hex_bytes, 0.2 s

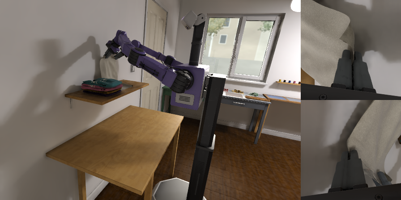R -294 80 1449, -78 56 -28, 57 44 -70, 2. L -344 69 1320, -61 72 33, -66 -69 27, 7. Base. Camera 638, 2 29 96, 100 -7 0

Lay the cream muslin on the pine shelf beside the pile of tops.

86A88184C78D7A069AFFF81275886580480E7F0F48800800800
